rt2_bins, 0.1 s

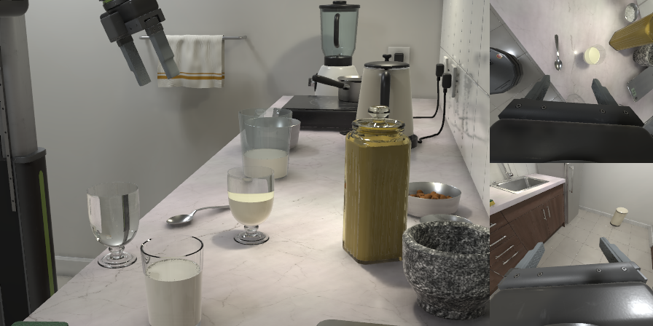R 616 -246 200, 81 44 -38, 51 -85 11, 110. L 339 588 269, -12 35 -93, 61 77 21, 83. Camera 1315 961 382, -94 -22 -25, -22 97 -1

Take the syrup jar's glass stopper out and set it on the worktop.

0 128 128 128 128 128 128 0 130 148 126 138 134 110 76
